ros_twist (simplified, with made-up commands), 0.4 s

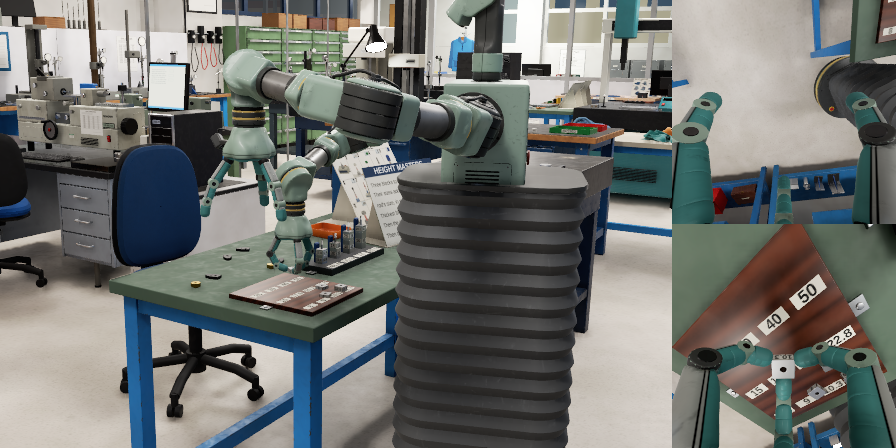R 484 -70 42, 0 0 -100, -100 -1 0, 26, tips 0 -22 132, 17 10 132, -18 10 132. L 424 420 304, 0 0 -100, 0 -100 0, 142, tips 0 82 147, 71 -41 147, -71 -41 147. Base. Camera -39 1744 582, 22 -95 -22, -97 -22 1

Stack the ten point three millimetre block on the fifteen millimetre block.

right_twist: {linear: {x: -0.010, y: -0.068, z: 0.098}, angular: {x: 0.00, y: -0.01, z: 0.16}}
right_gripper: {position: 0.011}
right_thumb: {thumb_x: 0.000, thumb_y: 0.000, thumb_z: 0.000}
right_index: {index_x: 0.003, index_y: -0.002, index_z: -0.001}
right_middle: {middle_x: 0.000, middle_y: 0.000, middle_z: 0.000}
left_twist: {linear: {x: 0.000, y: 0.000, z: 0.000}, angular: {x: 0.00, y: 0.00, z: 0.00}}
left_gripper: {position: 0.142}
left_thumb: {thumb_x: 0.000, thumb_y: 0.000, thumb_z: 0.000}
left_index: {index_x: 0.000, index_y: 0.000, index_z: 0.000}
left_middle: {middle_x: 0.000, middle_y: 0.000, middle_z: 0.000}
cmd_vel: {linear: {x: 0.000, y: 0.000}, angular: {z: 0.000}}
